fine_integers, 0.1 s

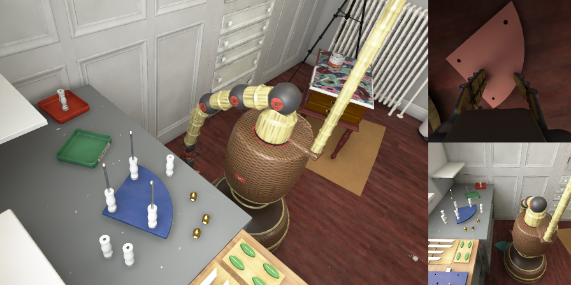R 32 -482 32, 0 0 -100, -15 -99 0, 70. Base. Camera 994 368 1628, -59 -41 -70, -67 73 14
3239,-48183,3195,-31304,2414,-44,7012,0,0,0

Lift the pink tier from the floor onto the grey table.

3375,-48643,3127,-30880,5693,-50,7010,0,2,2
